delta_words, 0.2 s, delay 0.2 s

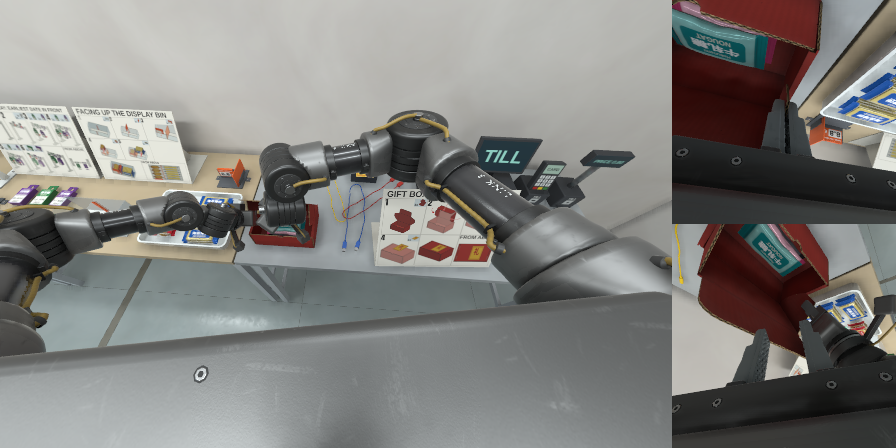R -174 523 358, -35 79 50, -56 25 -79, 35. L -298 658 428, 4 82 58, -100 3 3, 2. Base. Camera 797, 0 86 52, 100 0 0

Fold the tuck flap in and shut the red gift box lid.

R right 1 up 19 away 21 tipaway 19 ccw 26 tipleft 1 L right 0 tipaway 0 close 2 B500500500
